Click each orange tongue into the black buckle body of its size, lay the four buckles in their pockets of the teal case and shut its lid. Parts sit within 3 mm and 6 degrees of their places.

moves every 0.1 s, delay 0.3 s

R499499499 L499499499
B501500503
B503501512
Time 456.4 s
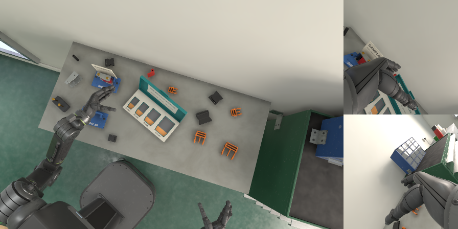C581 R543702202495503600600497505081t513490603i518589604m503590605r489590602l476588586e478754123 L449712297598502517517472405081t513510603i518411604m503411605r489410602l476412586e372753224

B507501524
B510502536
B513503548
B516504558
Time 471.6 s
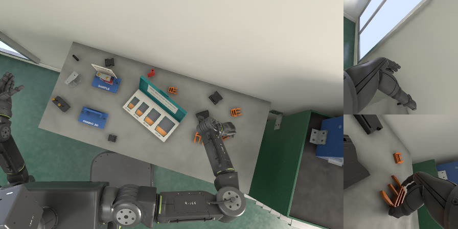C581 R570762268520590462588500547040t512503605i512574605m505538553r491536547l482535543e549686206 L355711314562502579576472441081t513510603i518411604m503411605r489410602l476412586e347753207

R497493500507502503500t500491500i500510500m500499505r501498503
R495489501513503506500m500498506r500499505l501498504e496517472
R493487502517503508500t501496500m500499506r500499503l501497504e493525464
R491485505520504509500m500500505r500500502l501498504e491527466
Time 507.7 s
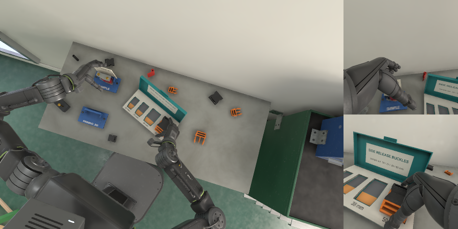C581 R499760276464587533564497577068t511479598i513582606m505538552r492536547l482535543e543728181 L438712318559581496494500400081t513510603i518411604m503410605r489410602l476412586e340697277

hold
R501491500498496498500t501512504i500504499m500499510r500498509l500498507
R502482501497492496500
R504470503495487493500i500503499
R506461504493483490500t500507502r500500502l500500502
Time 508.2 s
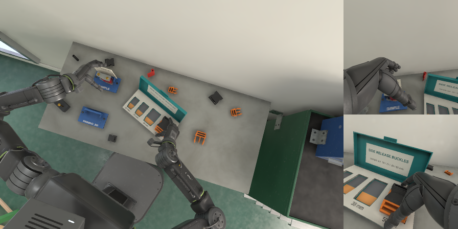C581 R499760276464587533564497577066t512482600i513582606m505538552r492536547l482535543e543728181 L438712318559581496494500400081t513510603i518411604m503410605r489410602l476412586e340697277

R506455505492481488500t500504501
R506453504493480487500e517460525
R506453504494479487500e518451524
R508454505494479487500e518444522
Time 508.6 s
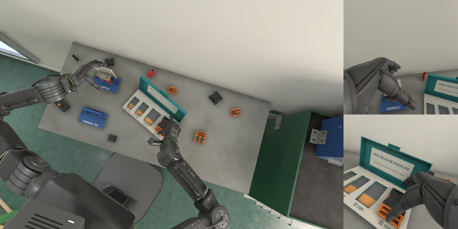C581 R500752277466591525555497584055t513494604i513585605m505537562r492534556l482533550e547722185 L438712318559581496494500400081t513510603i518411604m503410605r489410602l476412586e340697277

R511458507495479486500t500502500e515443519
R516462509495480486500
R522469512496480486500
R528476515497479486500t500498500i500496501
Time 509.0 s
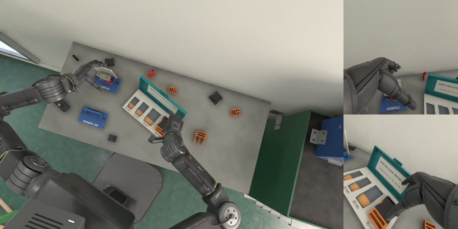C581 R502737278476597511533497594052t513496605i513586605m505537562r492534556l482533550e553708193 L438712318559581496494500400081t513510603i518411604m503410605r489410602l476412586e340697277

R534484518499479486500t500504501i500490502m500500499r500500499l500500499
R538490521500479486500t500500499i500496501m500499500r500501500l500500501
R543495523501480485500t500505500i500496501m500500499r500500499l501500500
R545497524502480485500t500509501i500492501m500500498r500500498l500500498
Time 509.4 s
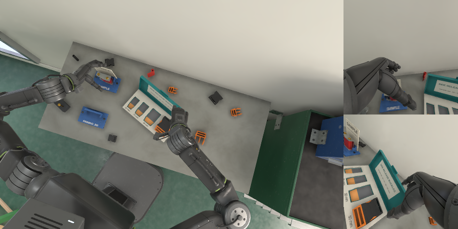C581 R509727282491600502510499599050t513498605i513585605m505537562r492534556l482533550e555694197 L438712318559581496494500400081t513510603i518411604m503410605r489410602l476412586e340697277

R546499525503480485500t500498500i500502499m500500501r500499500l500499500
R546500524503479485500t500499499i500504499m500500501r500500501l500500501
R546501524504479485500t500504499i500499500m500500499r500501500l501500500
R546505523505479485500t500513500i500489501m500500497r500500497l501500498
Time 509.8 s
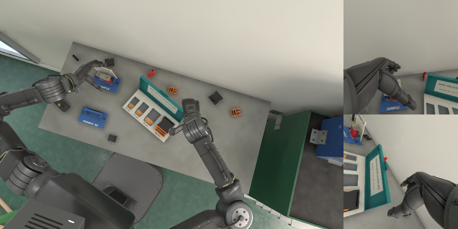C581 R523724290506600502487499599041t513503605i513576607m505537561r492534555l482533549e555690199 L438712318559581497494500400081t513510603i518411604m503410605r489410602l476412586e340697277

R545515523506480486500t500495499i500502499m500500501r500500501l500500501
R543528522507480487500l500500501
R536545518507483489500t500490499r500500502
R528557514506485490500
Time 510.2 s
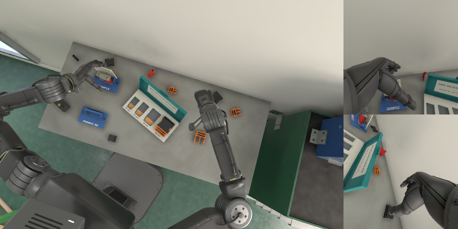C581 R539725298521597508463500593035t513507605i513574607m505537560r492534554l483533549e554689202 L438712318559581497494500400081t513510603i518411604m503410605r489410602l476412586e340697277

R520564509505489492500
R514564506505491493500
R510555503504493495500
R506542501
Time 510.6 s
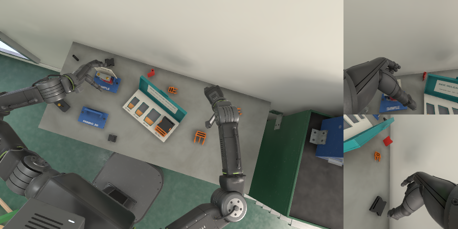C581 R552737306530593520445500583047t513499604i513580605m505537562r492534556l482533550e552695205 L438712318559581497494500400081t513510603i518411604m503410605r489410602l476412586e340697277

R503525499
R500512499501499499500
hold
hold
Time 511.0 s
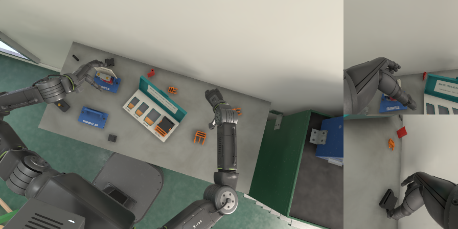C581 R556755308533590527437500578047t513499604i513580605m505537562r492534556l482533550e548705207 L438712318559581497494500400081t513510603i518411604m503410605r489410602l476412586e340697277

hold
R500506497t500504500i500497500
R501512495t500510500i500491500
R501512495t500513500i500488500
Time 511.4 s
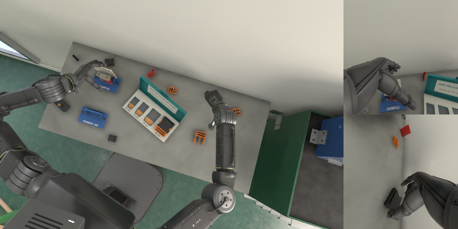C581 R556758308534590528437500577047t513499604i513580605m505537562r492534556l482533550e547706207 L438712318559581496494500400081t513510603i518411604m503410605r489410602l476412586e340697277

Rt500511500i500488500
Rt500504500i500496500m500500499
Rt501508500i501493500m500500498r500500498l500500498
Rt501513499i501488499m500500497
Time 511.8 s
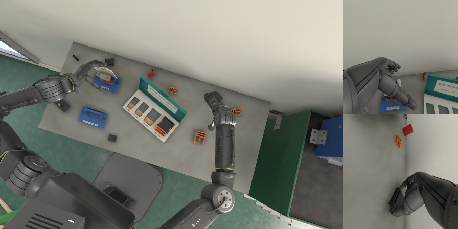C581 R556761307534590528437500577032t513509604i513570605m505537562r492534556l482533550e546708207 L438712318559581496494500400081t513510603i518411604m503410605r489410602l476412586e340697277

Rm500500497r500500497
Rt501515498i501486498m500500497l501500498
Rm500500497r500500498
Rr500500498l501500498
R499498498m500500497r500500498l500500498
R498489494500499500500
R496477487500497500500m500500498r500500498l500500498e513487487
R491466473500493500500e521484473
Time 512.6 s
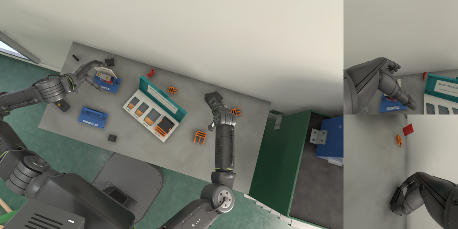C581 R557762307534590528437500577029t512511605i512569605m505537557r492534552l483533546e546708207 L438712318559581496494500400081t513510603i518411604m503410605r489410602l476412586e340697277

R486461459500489500500m500501498r500501498l500501499
R482467445500486500500
R479477437500484501500
R478488432499482501500
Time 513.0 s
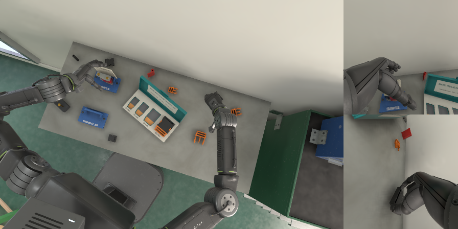C581 R555756304533590529435500576029t513511605i512569605m505537554r492533549l482533544e550705202 L438712318559581496494500400081t513510603i518411604m503410605r489410602l476412586e340697277

R477495430499482501500r499501499l500501499
R476499430499481501500e507490442
R476501430499481501500
R476506431499481501500
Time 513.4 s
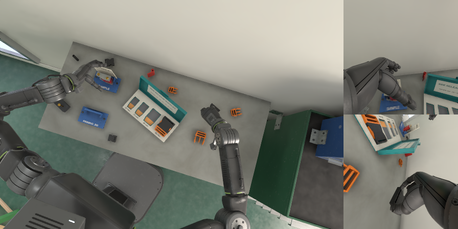C581 R549747286529589535423500564029t513511605i512569605m505538553r492534548l482534544e557702184 L438712318559581496494500400081t513510603i518411604m503410605r489410602l476412586e340697277

R477513433499482501500
R480525440499484501500
R483535450499487501500
R488536465500491501500
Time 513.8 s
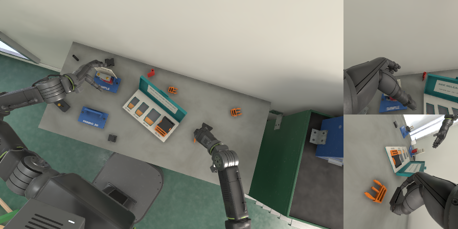C581 R541747263521590539412500547029t513511605i512568605m505538553r491535547l482535543e559698165 L438712318559581496494500400081t513510603i518411604m503410605r489410602l476412586e340697277

R492531477500494500500
R496519488
hold
hold
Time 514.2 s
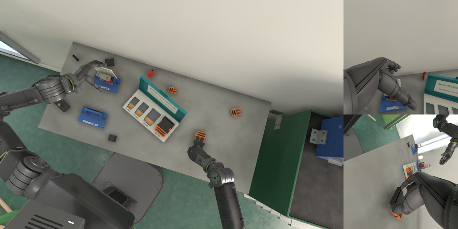C581 R535757246514590542405500532029t513511605i512568605m505538553r491535547l482535543e557697152 L438712318559581496494500400081t513510603i518411604m503410605r489410602l476412586e340697277

R499501498
hold
hold
R501501501
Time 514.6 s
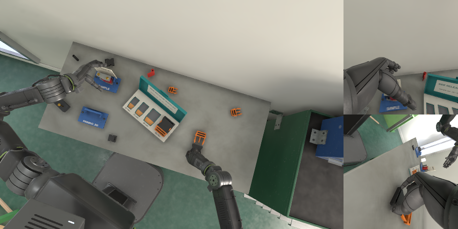C581 R534762243513590542405500530029t512511604i512569605m505538553r491535547l482535543e557698151 L438712318559581496494500400081t513510603i518411604m503410605r489410602l476412586e340697277

R502501503500499500500
R503500508
R504500513
R505500517
R506501518
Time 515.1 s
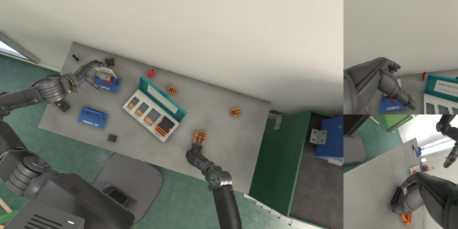C581 R535762244513590542404500529029t512511604i512569605m505538553r491535547l482535543e557698151 L438712318559581497494500400081t513510603i518411604m503410605r489410602l476412586e340697277

R506501518
R506500517500499500500e502505518
R506501512500494500500
R506501507500488500500
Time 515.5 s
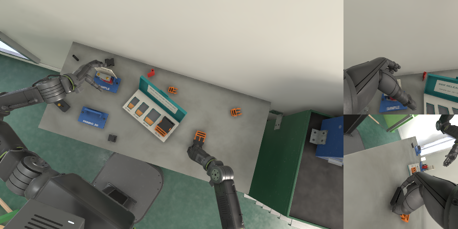C581 R536762249513590542404500529029t512511604i512569605m505538553r491535547l482535543e557700155 L438712318559581497494500400081t513510603i518411604m503410605r489410602l476412586e340697277

R507500502500483500500
R507500500500481500500
R507500500500481500500
R507500501500480500500
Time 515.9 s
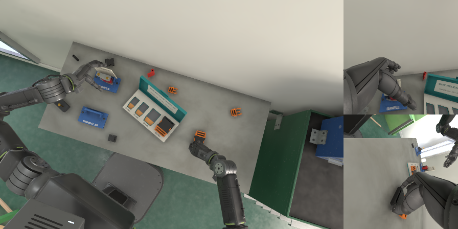C581 R538762253510590542403500524029t512512604i512569605m505538553r491535547l482535543e558702160 L438712318559581497494500400081t513510603i518411604m503410605r489410602l476412586e340697277

R507500501500480500500
R507501501500480500500
R506501501500480500500
R506501502500480500500e501497525
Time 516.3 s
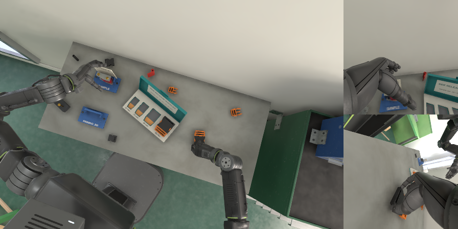C581 R540762253500590544400500500029t512512604i512569605m505538553r491535547l482535543e558704165 L438712318559581497494500400081t513510603i518411604m503410605r489410602l476412586e340697277

R506500502500480499500e501495525
R506500503500480499500e502490528
R506500503500480499500e501490528
R505501503500481500500e502483530
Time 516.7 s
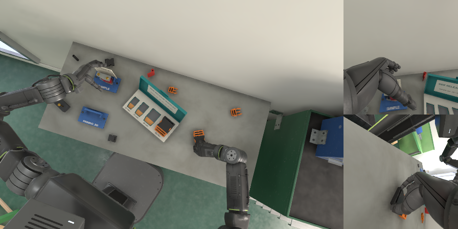C581 R542762253489590543403499477029t512512604i512569605m505538553r491535547l482535543e557705172 L438712318559581497494500400081t513510603i518411604m503410605r489410602l476412586e340697277

R504500504500487499500e502483526
R501500504e501487518
R500500503499497499500e500492511
hold
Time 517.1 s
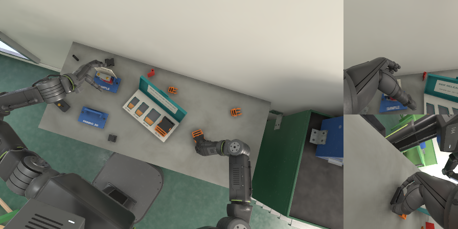C581 R543762254481590540409500459029t512512604i512569605m505538553r491535547l482535543e558701180 L438712318559581497494500400081t513510603i518411604m503410605r489410602l476412586e340698277

hold
R500501500500500500500
hold
hold
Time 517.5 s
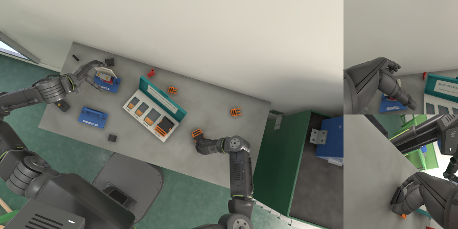C581 R543762256479590538412500453029t512512604i512569605m505538553r491535547l482535543e558698184 L438712318559581497494500400081t513510603i518411604m503410605r489410602l476412586e340697277

Lm500501500
Li498500500m500513500r500507501l500501501
Li497500500m500540488r500532497l501517506
Li496500500m501546471r501553476l505544499
Li497500500m502534461r502546460l506552476
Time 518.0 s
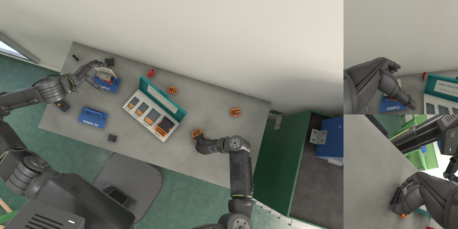C581 R543762256479590538412500453029t512512604i512569605m505538553r491535547l482535543e558698185 L438712318559581497494500400081t513510603i518411604m503411605r489410602l476412586e340697277

Lm502515470r501522459l504534460
Lm501504485l501511469
Lr500500493l500499486
Lr500500498l500500496
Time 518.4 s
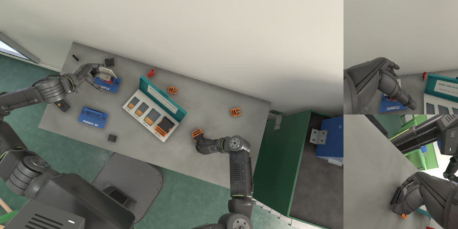C581 R543762256479590538412500453029t512512604i512569605m505538553r491535547l482535543e558698185 L438712318559581497494500400062t513510603i513411604m505461572r491466572l482464575e340697277

R499500499t501507500i501493500 L503500497500502501500l501500497
Rt500499500i500499500 L509501494500507502500
R500499499i500501500 L517503490501512504500r500499499
Rt500499500i500502500 L526504486501518506500
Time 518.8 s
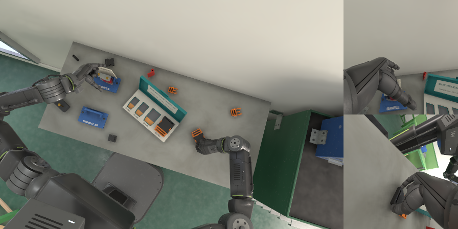C581 R543762256479590538412500453029t512512604i512569605m505538553r491535547l482535543e558698185 L438712318559581496494500400061t513511603i513411604m505463563r491467557l482467552e340697277

R501498498501502500500t500499500i500502500e501494498 L534506482502521507500e532517523
R502496496501506500500t500498500i500503500e503492492 L540507479502524507500e536514525
R503493493502512501500t500492500i500507500m500499503r500499503l500500502e505490482 L544507476503524507500e539508527
R504489489502517501500i500505500m500500505l500499503 L547508473503525507500e542504528
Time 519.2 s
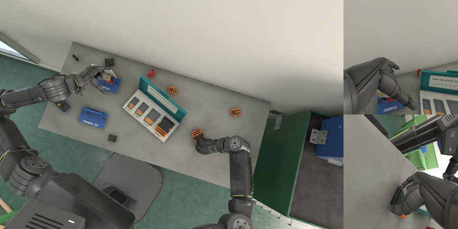C581 R543762256479590538412500453032t512509605i512571605m505538553r491535547l482535543e558698185 L444713315553584489481500402061t513511603i513411604m505463563r491466556l482467550e344700280

R506485487502521501500t501494500m500500505r500498504l500499505 L550509472504525507500e545500528
R507482486503523501500m500500505r500500505 L551510471504525507500e547494528
R507480485503523501500m500500504 L552510471505524506500e549489526
R508478484503524501500m500499504r500501503l500500501e500492457 L552510471505524506500e552490523
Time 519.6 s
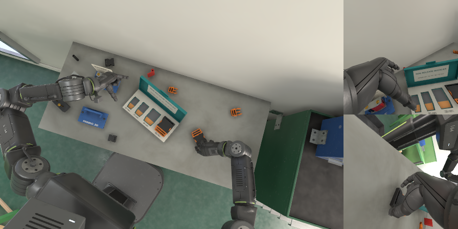C581 R545759254485589542406500466042t512503605i512577605m505537556r491534550l482534545e560695180 L458716307541588479455500411061t513511603i513411604m505463563r491466556l482467550e356704289

R510475482503524501500r500500502l500500501 L553510470506524505500e555495519
R511472480503524501500m500500501 L552511470506524505500e557494516
R513468477503524500500 L553511469506524504500e558495512
R514463476503523500500 L552511470507524504500
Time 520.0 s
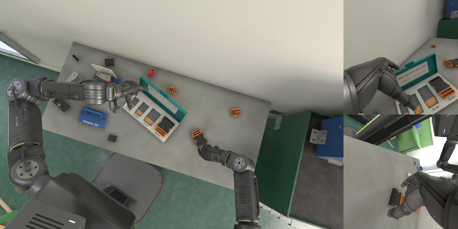C581 R547754250495588547401501488044t513501605i512577605m505537561r491534554l482534548e561691166 L473719299529592474435499424061t513511603i513411604m505463563r491466556l482467550e372701298

R515461474503523500500 L552511470507524503500
R515461474503523500500 L552511470507524503500
R515463475503524500500 L552511469507524502500
R514466476503524499500 L552511469508524502500
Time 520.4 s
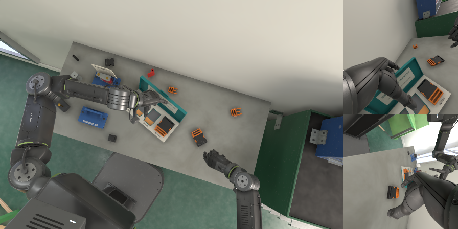C581 R553742242510586550402500519044t513501605i512577605m505537562r491534556l481534549e559686150 L492724289515596475415499448061t513511603i513411604m505463563r491466556l482467550e391700302

R513469477502524499500 L551511470508524501500
R512472479502523499500 L549511471508524501500
R510477482502522499500 L545512473508524500500
R509482485502519499500 L540513475508524499500
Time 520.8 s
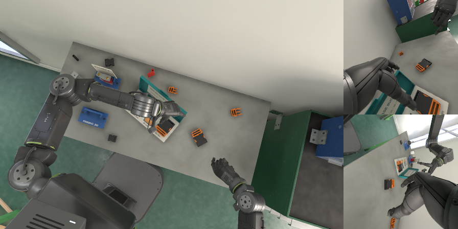C581 R559730234524585548411500545044t513501605i512577605m505537562r491534556l481534549e553681136 L509728279504598480404499473061t513511603i513411604m505463563r491466556l482467550e410700301

R505488489502513499500 L533516479508524499500
R502492494501507499500 L527517483507524498500
L520518487507523498500e523502486
L514519490507523497500e518504488
